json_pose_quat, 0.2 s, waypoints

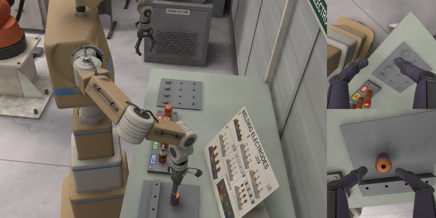R 314 -502 90, -1 0 -100, -44 -90 0, 52, tips 0 -35 146, 0 34 147. L 309 298 221, 0 0 -100, 89 45 0, 49, tips 0 33 146, 0 -33 147. Base. Camera 69 -1307 1245, 16 73 -66, 98 -18 4
{"right": {"position": [0.314, -0.502, 0.090], "rotation": [0.001, -0.974, 0.227, 0.003], "gripper": 0.052, "thumb": [0.000, -0.035, 0.146], "index": [0.000, 0.034, 0.147]}, "left": {"position": [0.309, 0.298, 0.221], "rotation": [0.001, 0.523, 0.852, 0.001], "gripper": 0.049, "thumb": [0.000, 0.033, 0.146], "index": [0.000, -0.033, 0.147]}, "base": [0.000, 0.000, 0.000]}

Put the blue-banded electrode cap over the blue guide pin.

{"right": {"position": [0.311, -0.505, 0.059]}, "left": {"rotation": [0.002, 0.523, 0.852, -0.004], "gripper": 0.050}}
